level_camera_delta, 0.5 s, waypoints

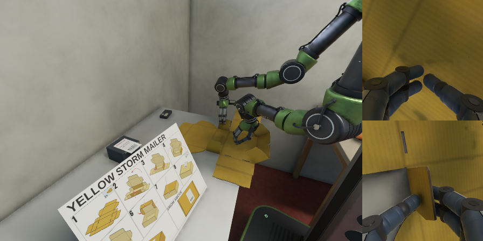R 267 522 944, -2 91 -41, -45 -38 -81, 5, tips 0 -11 145, 12 11 147, -12 11 147. L 307 537 752, -26 96 14, 97 26 3, 0, tips 0 9 146, 12 -7 147, -12 -7 147. Base. Camera 582, 0 48 88, 100 0 0

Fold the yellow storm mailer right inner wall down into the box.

R502502503500500499495t500517493i500485495m500486495 L513515496499455485500t500479490i500517492m500517492 B500500500
